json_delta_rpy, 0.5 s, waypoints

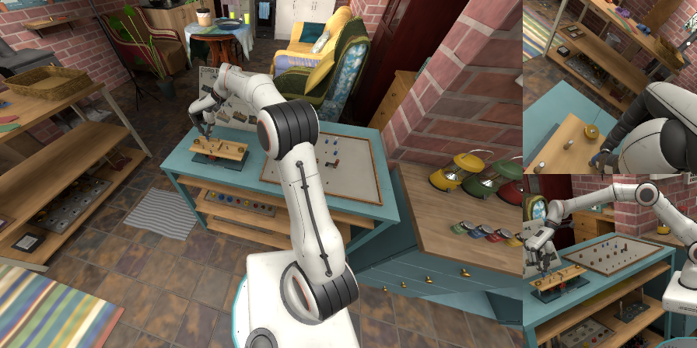R 708 343 123, 2 6 -100, 32 94 7, 0, tips 22 55 177, 23 77 178, 9 62 95, -14 59 85, -31 57 77. Base. Head -6 51. Camera 18 150 645, 62 -6 -78, -10 -100 0

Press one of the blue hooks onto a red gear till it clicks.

{"arm": {"position": {"x": -0.2, "y": 0.3, "z": -6.8}, "grip": 0.01, "thumb": {"thumb_x": 0.0, "thumb_y": 4.1, "thumb_z": -1.0}, "index": {"index_x": 0.4, "index_y": -4.0, "index_z": -1.2}, "middle": {"middle_x": 0.0, "middle_y": 0.0, "middle_z": 1.0}, "ring": {"ring_x": 0.0, "ring_y": 0.0, "ring_z": 1.0}, "little": {"little_x": 0.5, "little_y": 0.4, "little_z": -0.5}}, "base": {"forward": 0.0, "left": -0.5, "turn_left": 0.0}, "head": {"pan": -0.1, "tilt": 0.0}}
